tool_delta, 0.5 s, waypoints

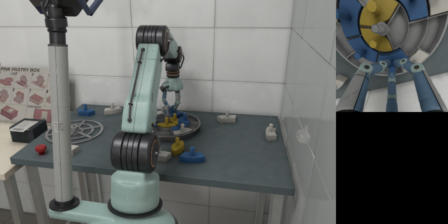R 13 531 1373, -1 100 -1, -47 1 88, 9, tips 0 -12 146, 11 7 146, -12 7 146. Base. Camera 600, -1 37 93, 100 2 0

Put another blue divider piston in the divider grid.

R500499515501501500491t500512494i484490491m515491491
